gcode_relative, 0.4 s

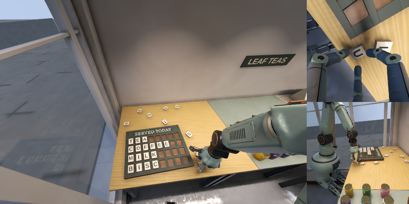R 287 -29 47, 1 0 -100, 72 -69 0, 43, tips 0 -29 146, 25 15 147, -26 15 146. Base. Camera 63 220 671, 74 9 -66, 12 -99 0

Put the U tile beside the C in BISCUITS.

G91 G1 X-0.1 Y0.3 Z-7.7 A-0.1 B0.1 C-0.4 S42.6
